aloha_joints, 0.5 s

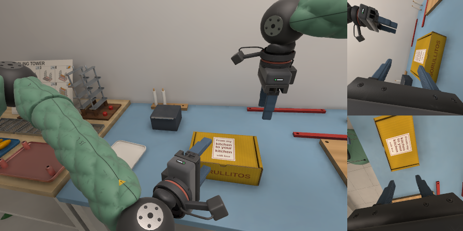R joints 115 45 -117 105 105 -77 -40, 772 -229 1035, 0 0 -100, 100 7 0, 55. L joints 88 22 -112 135 -7 -98 19, 609 -95 988, 95 -28 -17, -17 -1 -98, 70. Torso joints 645. Camera 304 -144 1310, 78 30 -55, 30 -95 -9
[1.531, 0.378, -1.955, 2.363, -0.120, -1.702, 0.332, 0.63, 2.013, 0.788, -2.049, 1.836, 1.824, -1.338, -0.695, 0.50, 0.645]

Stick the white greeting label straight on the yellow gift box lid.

done
